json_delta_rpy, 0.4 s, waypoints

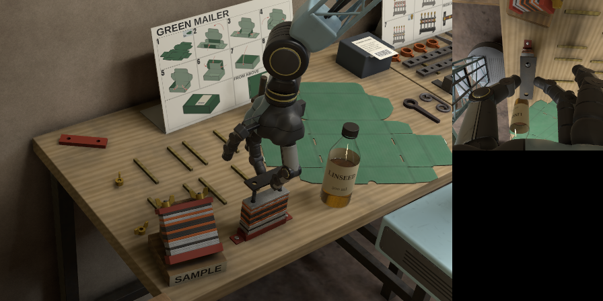R 416 293 150, 0 0 -100, 100 2 0, 24, tips 0 -25 175, 30 95 176, 0 21 177, -30 96 176. Base. Camera -395 1070 1030, 62 -51 -60, -58 -81 8

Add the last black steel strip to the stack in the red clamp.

{"arm": {"position": {"x": -2.5, "y": -1.5, "z": -9.7}, "rotation": {"roll": -0.3, "pitch": 0.5, "yaw": 0.0}, "grip": 0.06, "thumb": {"thumb_x": 0.0, "thumb_y": 17.4, "thumb_z": -6.0}, "index": {"index_x": 0.0, "index_y": 0.1, "index_z": -0.1}, "middle": {"middle_x": 0.0, "middle_y": -25.8, "middle_z": -10.7}, "ring": {"ring_x": 0.0, "ring_y": -0.1, "ring_z": 0.1}}}
